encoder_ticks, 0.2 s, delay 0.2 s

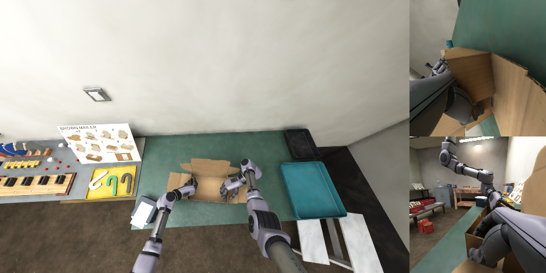R joints 23 -3 41 44 -107 -88, 304 -118 60, -64 12 -76, -9 97 23, 22, tips 15 28 124, 22 65 125, 5 66 125, -12 65 122, -32 67 110. L joints -19 -5 90 59 -42 -160, 374 115 37, 85 -1 -52, 10 98 15, 0, tips 15 -40 123, 21 -53 126, 5 -51 123, -11 -47 121, -28 -49 110. Torso joints 658. Base. Head 8 62. Camera 224 9 952, 47 7 -88, 14 -99 0
2309,2018,2520,2553,833,1045,22,15,28,124,22,65,125,5,66,125,-12,65,122,-32,67,110,1837,1990,3075,2723,1572,223,0,15,-40,123,21,-53,126,5,-51,123,-11,-47,121,-28,-49,110,658,0,0,2048,2139,2753

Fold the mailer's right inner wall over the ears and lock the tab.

2135,2040,2890,2609,844,1190,50,15,13,124,23,80,125,5,81,125,-14,81,122,-35,81,110,1840,2000,3054,2771,1583,169,0,19,-70,107,19,-33,116,5,-45,121,-11,-43,120,-28,-50,110,657,0,0,2048,2140,2753
